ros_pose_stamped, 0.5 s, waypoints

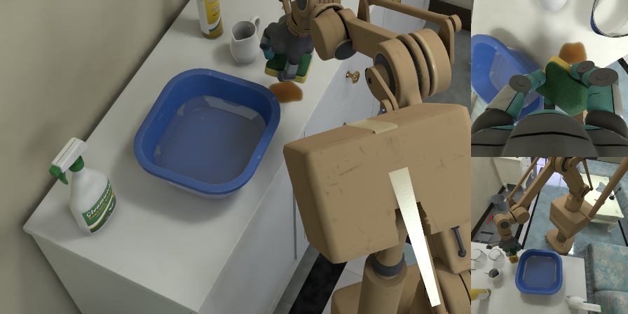R 715 94 160, 22 33 -92, -50 -77 -40, 51, tips 0 -18 121, 39 22 120, -39 22 120. Camera -374 420 1509, 54 -10 -84, -29 -95 -8
pose: {position: {x: 0.7149, y: 0.0944, z: 0.1595}, orientation: {x: -0.938, y: 0.281, z: -0.061, w: 0.195}}
gripper: {position: 0.0510}
thumb: {thumb_x: 0.0000, thumb_y: -0.0179, thumb_z: 0.1209}
index: {index_x: 0.0389, index_y: 0.0225, index_z: 0.1198}
middle: {middle_x: -0.0389, middle_y: 0.0225, middle_z: 0.1198}

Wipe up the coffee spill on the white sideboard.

pose: {position: {x: 0.7216, y: 0.0906, z: 0.1172}, orientation: {x: -0.923, y: 0.323, z: -0.071, w: 0.196}}
gripper: {position: 0.0362}
thumb: {thumb_x: 0.0000, thumb_y: -0.0154, thumb_z: 0.1201}
index: {index_x: 0.0365, index_y: 0.0207, index_z: 0.1192}
middle: {middle_x: -0.0365, middle_y: 0.0207, middle_z: 0.1193}
